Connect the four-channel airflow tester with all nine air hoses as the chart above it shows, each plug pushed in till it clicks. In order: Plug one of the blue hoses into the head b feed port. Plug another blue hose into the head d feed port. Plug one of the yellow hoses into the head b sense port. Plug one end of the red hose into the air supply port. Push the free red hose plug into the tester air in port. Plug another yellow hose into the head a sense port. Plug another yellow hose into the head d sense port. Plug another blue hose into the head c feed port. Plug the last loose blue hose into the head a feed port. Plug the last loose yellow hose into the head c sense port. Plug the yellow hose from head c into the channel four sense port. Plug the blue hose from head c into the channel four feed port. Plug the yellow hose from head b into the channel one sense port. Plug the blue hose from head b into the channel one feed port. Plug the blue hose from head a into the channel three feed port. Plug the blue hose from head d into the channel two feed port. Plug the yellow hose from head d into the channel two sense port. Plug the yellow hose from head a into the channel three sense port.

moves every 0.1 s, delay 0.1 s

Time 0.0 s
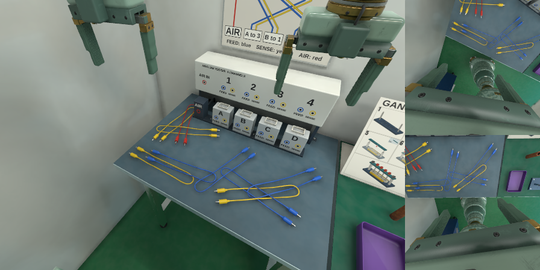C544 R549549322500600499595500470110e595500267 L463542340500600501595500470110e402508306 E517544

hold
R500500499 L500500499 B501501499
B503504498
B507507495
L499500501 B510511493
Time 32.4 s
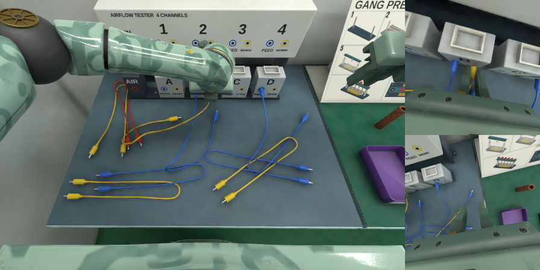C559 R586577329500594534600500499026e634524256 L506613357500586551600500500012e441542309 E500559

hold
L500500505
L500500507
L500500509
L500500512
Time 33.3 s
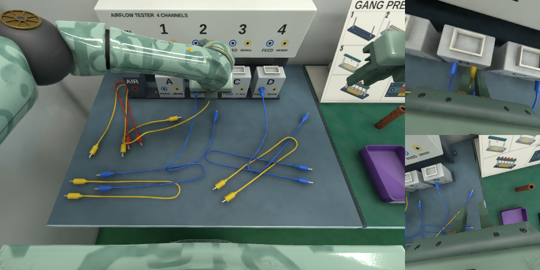C559 R586577329500594534600500499026e634524256 L506614359500586550600500500012e441542309 E500559

L500499499
hold
hold
L500499499500500500514
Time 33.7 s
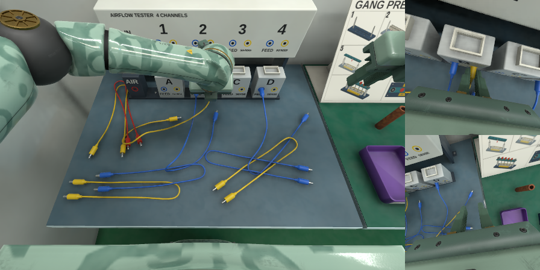C559 R586577329500594534600500499026e634524255 L506614358500586551600500500012e441542309 E500559

hold
hold
hold
L497494496
L493483490e490484501
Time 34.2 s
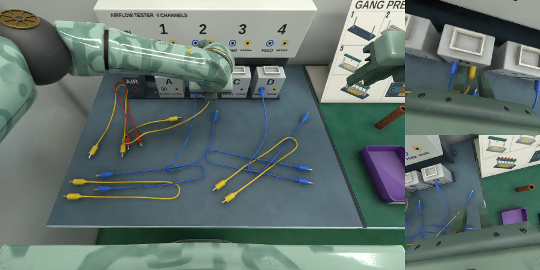C559 R586577329500594534600500499026e634524255 L506613358500586551600500500026e441542309 E500559

L491480487500505500500
R500499499 L490487489500512500500
L490495491499517500500
L490498492498518500500
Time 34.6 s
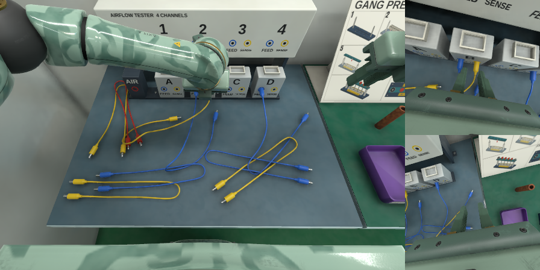C559 R586577329500594534600500499026e634524255 L502607354504586551600500491026e433537309 E500559

L490498492498519500500
L490498492499519501500
L489500492499518501500
L489501492499518500500
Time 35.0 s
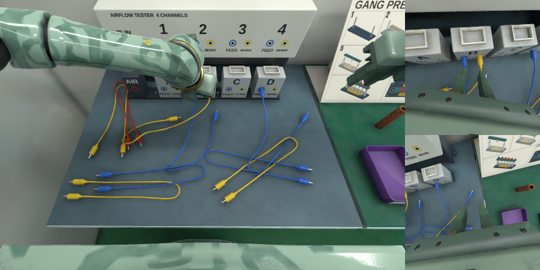C559 R586577329500594534600500499026e634524255 L498606350518587546593500464026e422537307 E500559

L489501492499519500500
L489500491498519501500
L489500491498519501500
L489500492499518501500
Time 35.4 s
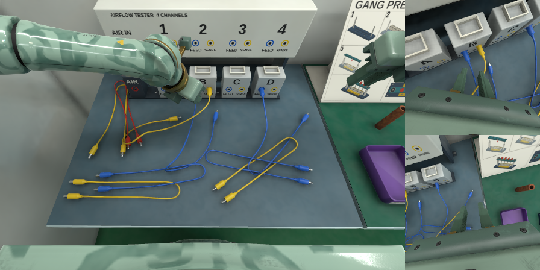C559 R586577329500594534600500499026e634524255 L493607347529588538579500439026e412538304 E500559

L488501492499519501500
L488500491499519501500e485498493
L488500491499519501500e486498493
L488500491499519501500
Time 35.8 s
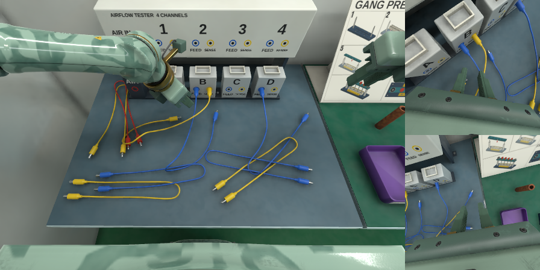C559 R586577329500594534600500499026e634524255 L488607343537589527559500420026e405538301 E500559

L488501492499518501500
L487501492500519501500
L488501491500519501500
L488501491499519501500
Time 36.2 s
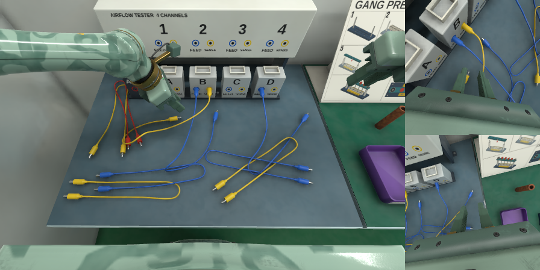C559 R586577329500594534600500499026e634524255 L483608340541590515535500406026e399539298 E500559

L487501491499518501500
L487501491500518502500
L487501491500519502500
L487502491500519501500
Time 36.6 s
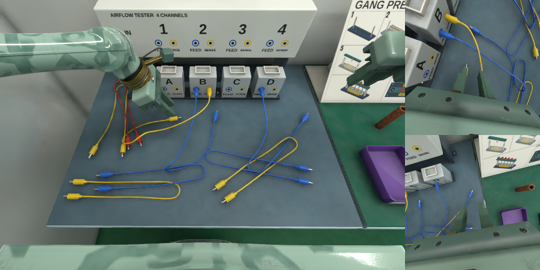C559 R586577329500594534600500499026e634524255 L478608336542591503507500400026e396541296 E500559

L487502492500518501500
L487501492500519501500
L487502491500519502500
L486502491501518502500
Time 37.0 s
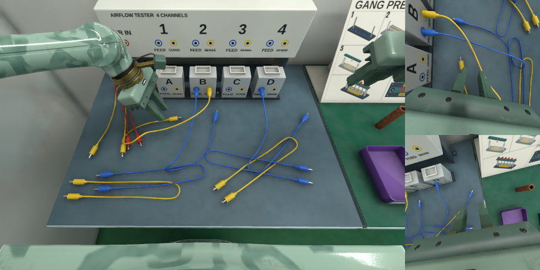C559 R586577329500594534600500499026e634524255 L472609332540591491479500402026e394542294 E500559

L486502492501518501500
L487502492500519501500e500499500
L487503492500519501500e500498500
L487503492501518501500
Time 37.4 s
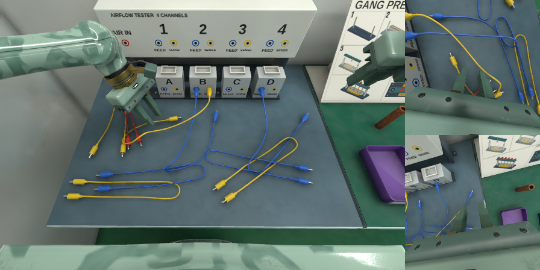C559 R586577329500594534600500499026e634524255 L466610329534592482452500412026e393543293 E500559

L486503491501518501500
L486503492501519502500
L486503493501519502500
L486503493501518501500
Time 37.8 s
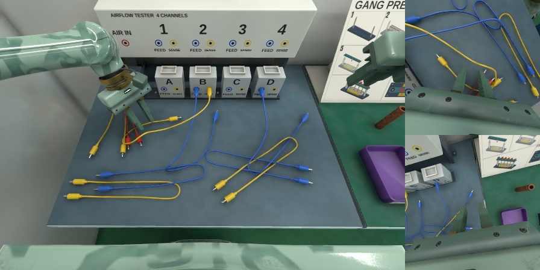C559 R586577329500594534600500499026e634524255 L460612326526593475430500429026e393544293 E500559

L486504492501518501500
L486504492501519501500
L489503494500514501500
L495501497500507500500
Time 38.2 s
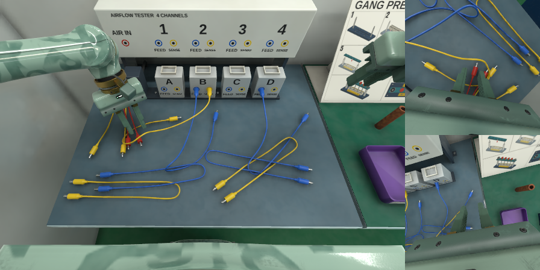C559 R586577329500594534600500499026e634524255 L454613323517594470413500451026e392545292 E500559

hold
hold
L501511499500499500497
L501522499
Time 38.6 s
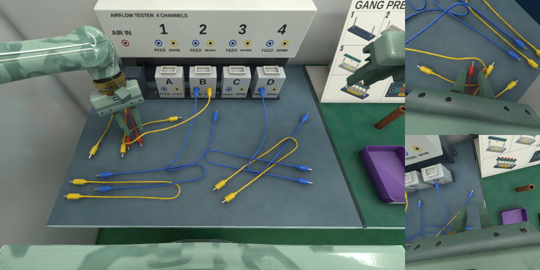C559 R586577329500594534600500499026e634524255 L453614322515594469410500457026e392545292 E500559

L501522499
L500516499
L500512499
L500509499
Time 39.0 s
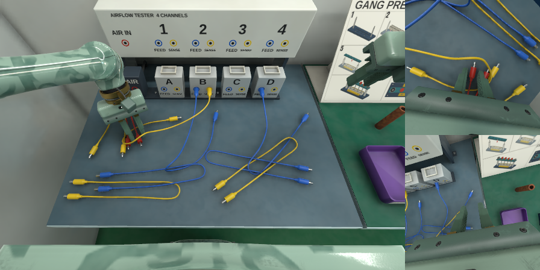C559 R586577329500594534600500499026e634524255 L453623322515594469410500456023e393550292 E500559

hold
L500501500
hold
hold
L500499500500500500477
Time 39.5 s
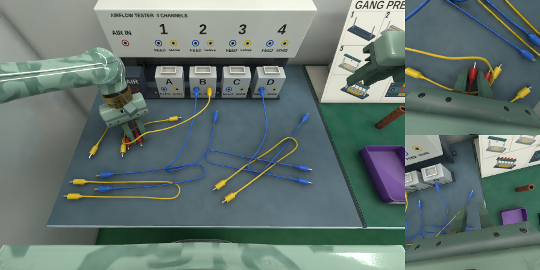C559 R586577329500594534600500499026e634524255 L453625322515594469410500456023e393551292 E500559

hold
hold
hold
L500498500
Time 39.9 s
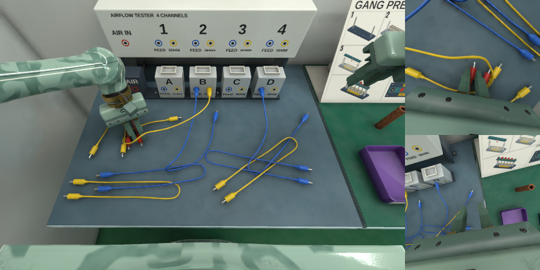C559 R586577329500594534600500499026e634524255 L453625322515594469410500456011e393551292 E500559

L498491502
L495483505500498500500
L495482505500492500500
L497486504500486500500e493488497
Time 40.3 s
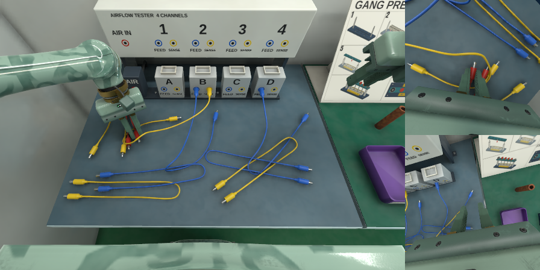C559 R586577329500594534600500499026e634524255 L452620323516594470411500454011e393549292 E500559

L498488504500483501500
L498488504500483500500
L498488504500482500500
L498488504500483500500
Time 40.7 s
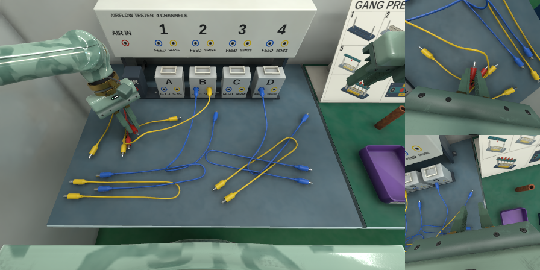C559 R586577329500594534600500499026e634524255 L451615325523594475426500433011e389545290 E500559

L498488504500483500500
L498489505500483500500
L497488505500483500500
L497488504500483500500
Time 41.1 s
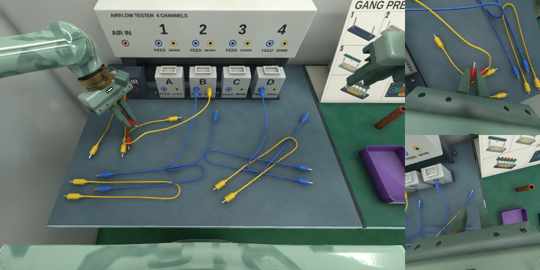C559 R586577329500594534600500499026e634524255 L450610327529594482446500416011e385542287 E500559

L497488504500482500500
L498488504500483500500
L499483505500487500500
L499481505500491500500
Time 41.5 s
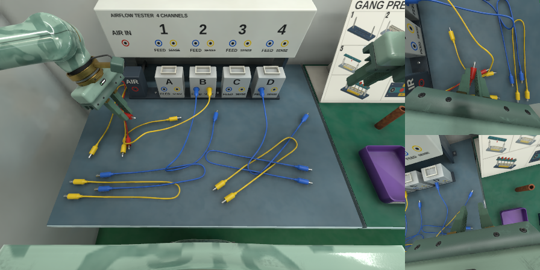C559 R586577329500594534600500499026e634524255 L449605329532594489469500405011e382539284 E500559

L499487506500489500500
L500496507500484500500
L500502507500481500500
L500503507500481500500e498496498
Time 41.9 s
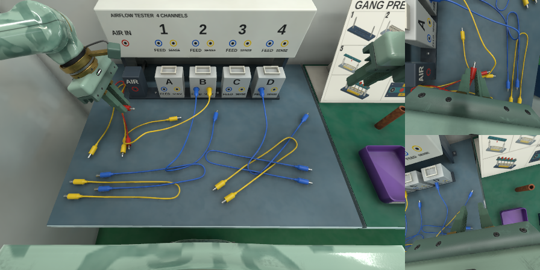C559 R586577329500594534600500499026e634524255 L449601332534594496489500401011e381537283 E500559

L499504507500482500500
L499504507500481500500
L499504506500481500500
L499504506500481500500
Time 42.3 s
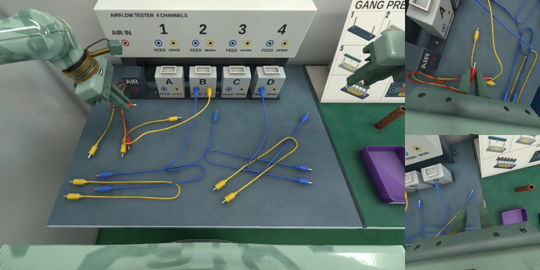C559 R586577329500594534600500499026e634524255 L448603335534594506518500402011e380536282 E500559

L499504506500481500500
L499504506500481500500
L499504506501482500500
L499504506501482501500
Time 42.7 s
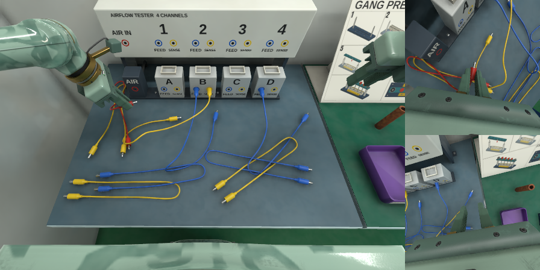C559 R586577329500594534600500499026e634524255 L448605338531594515545499411011e380536281 E500559

L499504507500481501500
L499504506500481500500
L498504506500481500500
L498504506500481500500e504496505
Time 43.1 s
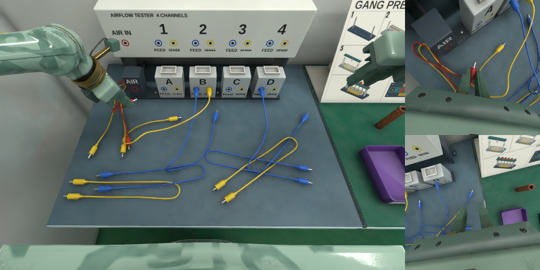C559 R586577329500594534600500499026e634524255 L447607341525594523568500427011e381536283 E500559

L499504506500481500500
L499504506500481500500
L498504506500481500500
L498504505500481500500
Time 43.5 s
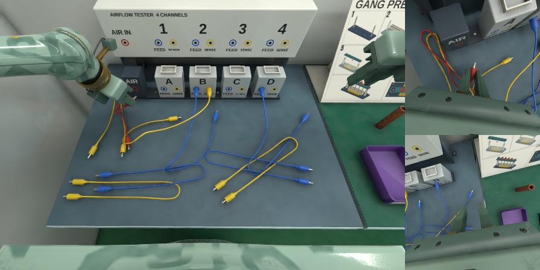C559 R586576329500594534600500499026e634524255 L447608344518594529586500449011e383534285 E500559

L498504505500481500500
L498504506500481501500
L498503505500481501500
L499504506500482500500
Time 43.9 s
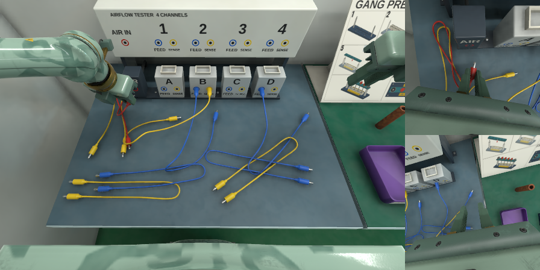C559 R586576329500594534600500499026e634524255 L446610346508594533597500476011e386535288 E500559

L499507511501484500500
L499510514500486500500
L499507510500492500500
hold
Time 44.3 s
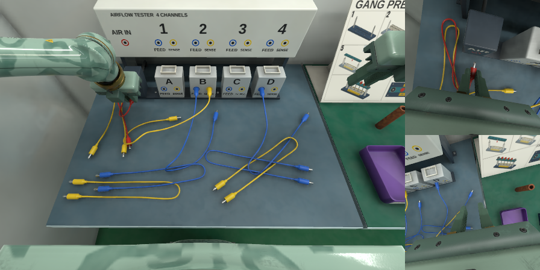C559 R586577329500594534600500499026e634524255 L446614351501594534600500499011e391536292 E500559

hold
hold
L500499504500499500500
L500498508501498500500
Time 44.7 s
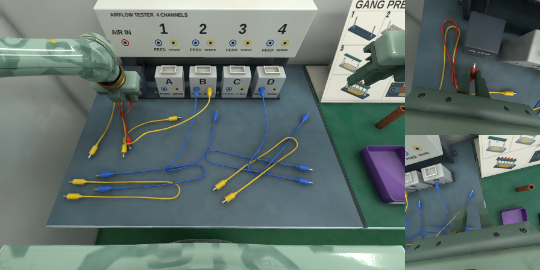C559 R586576329500594534600500499026e634524255 L445614352500594534600500499011e391536292 E500559

L500498509
L500499508
L500500508
L500500508
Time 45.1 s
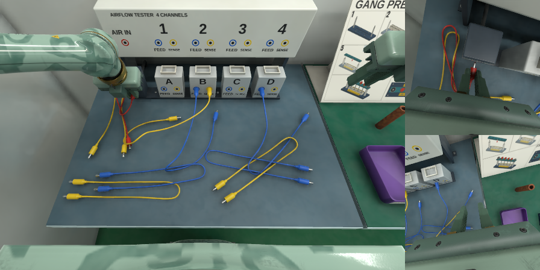C559 R586576329500594534600500499026e634524255 L446613356500594535600500501011e393536294 E500559

L500499509
L500500511
L500500510
L500500510
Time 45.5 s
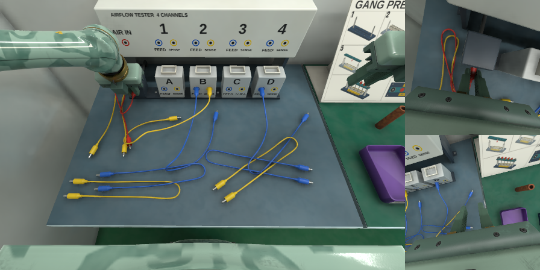C559 R586576329500594534600500499026e634524256 L446613359500594534600500501011e395537295 E500559

L500500507
hold
L500499503
L500499501
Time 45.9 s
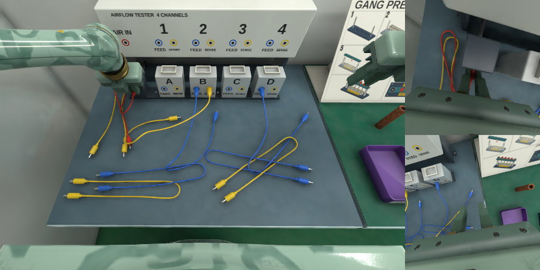C559 R586576329500594534600500499026e634524256 L446613360500594534600500501011e395537296 E500559

L500499500
hold
hold
L500499501500500500514
hold
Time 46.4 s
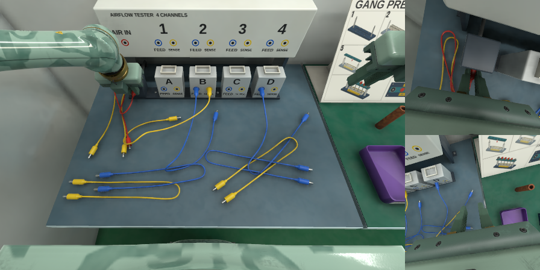C559 R586576329500594534600500499026e634524255 L445613359500594535600500501011e395537295 E500559

hold
hold
L500494495e498493498
L500483487
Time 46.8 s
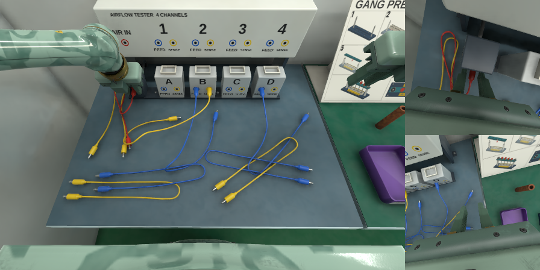C559 R586576329500594534600500499026e634524255 L445613359500594535600500501025e395537295 E500559

L500480484500505500500
L500489487500512500500
L501497491500517500500
L502499492500519500500
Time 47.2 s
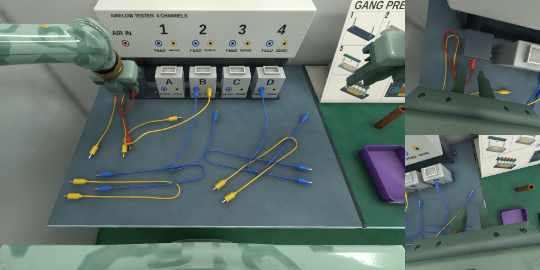C559 R586577329500594534600500499026e634524255 L445608354502594535600500492025e391534292 E500559

L501498492500518500500
L501498492500518500500
L501499492499519500500
L501500492499519500500
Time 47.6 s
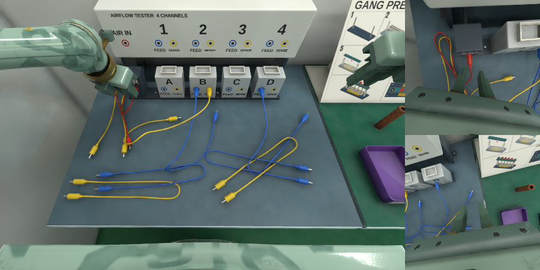C559 R586577329500594534600500499026e634524255 L446607351512594533594501465025e387535289 E500559

L501500492500518499500
L501500491500518499500
L501500491500518500500
L502500491500519500500
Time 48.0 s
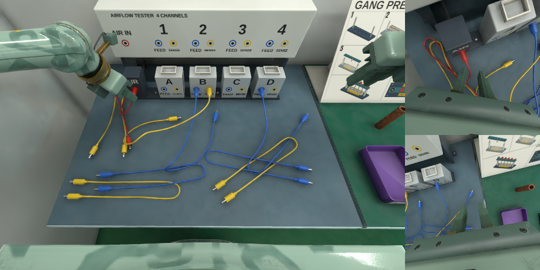C559 R586577329500594534600500499026e634524255 L447608347521594528580500440025e383536286 E500559

L501500491500519500500
L501500491500518500500
L501500491500518500500
L500501491500519500500e498500498
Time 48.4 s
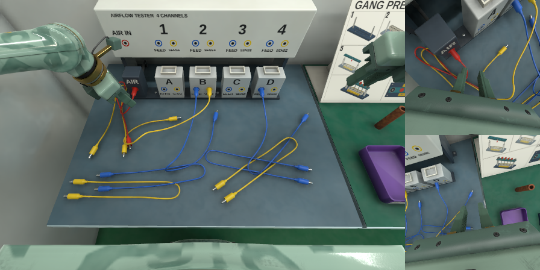C559 R586577329500594534600500499026e634524255 L447608344527594521561500421025e382538284 E500559

L500501491500518500500
L500500491500518500500
L500500491500519500500
L500501491500519500500
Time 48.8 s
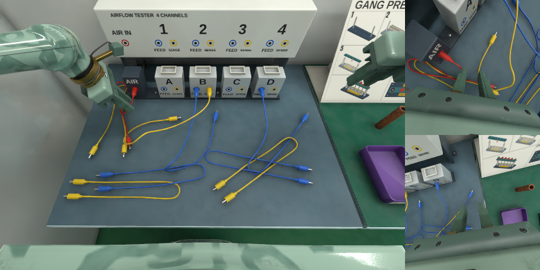C559 R586577329500594534600500499026e634524255 L447608340532594513537500407025e381538283 E500559

L501501491500518500500
L500501491500518500500
L500501491500518500500
L500501491500518500500
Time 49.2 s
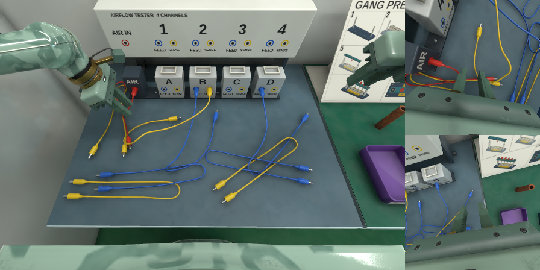C559 R586577329500594534600500499026e634524255 L447609336534594502506500400025e381540283 E500559

L500502491499519500500
L500502491499519500500
L499501491500518500500
L499501491500518500500
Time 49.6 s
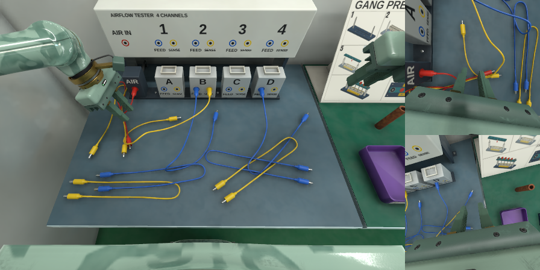C559 R586577329500594534600500499026e634524255 L447609332534594493481500402025e382541283 E500559

L499502491500518500500
L500502491500518500500e504499504
L499502491500518500500
L499501491500518500500
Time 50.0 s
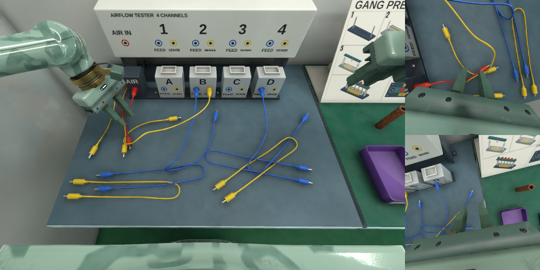C559 R586577329500594534600500499026e634524255 L447610329531594484455500411025e383542285 E500559

L499502492500518500500
L499502492500518500500
L499503492500519500500
L499503492500518500500
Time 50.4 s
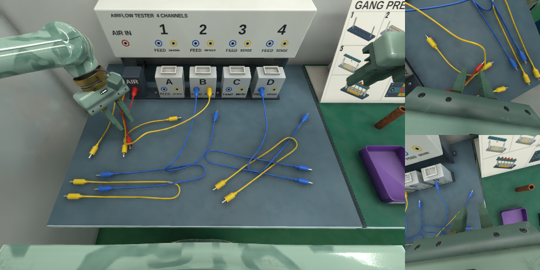C559 R586577329500594534600500499026e634524255 L447611325525594477432500427025e385543286 E500559

L498503492500518500500
L498503492500519500500
L499503492500518500500
L499503492500518500500
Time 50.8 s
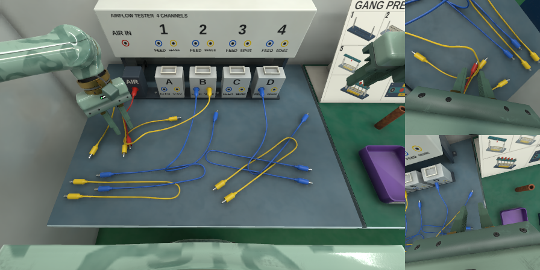C559 R586577329500594534600500499026e634524255 L446613322518594471414500449025e387544288 E500559

L499502494500514500500
L499500497500507500500
hold
hold
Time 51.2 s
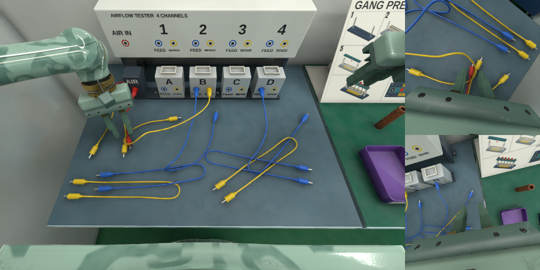C559 R586577329500594534600500499026e634524255 L445614319511594468406500467025e388545289 E500559

hold
L502506501500499500496
L503511502
L502514501500500500500
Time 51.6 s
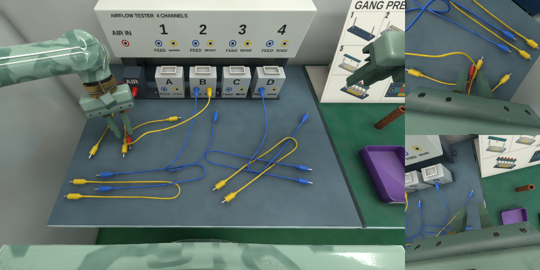C559 R586577329500594534600500499026e634524255 L446616320512594468406500466021e388546289 E500559

L500515501
L502515500
L505513501e506504504
L508508502
